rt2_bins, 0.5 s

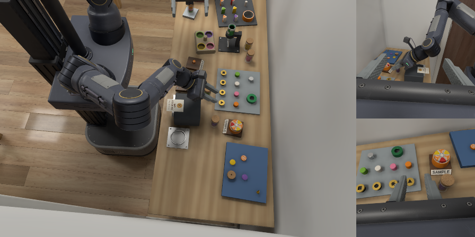R 552 -168 114, 78 -10 -61, -12 -99 0, 34. L 437 76 308, 6 -100 -7, -100 -6 -2, 110. Base. Camera 447 -652 1033, -4 38 -92, 100 6 -2

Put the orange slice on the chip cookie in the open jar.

0 177 45 128 128 131 120 177 128 128 128 128 128 128 0 128 128 128
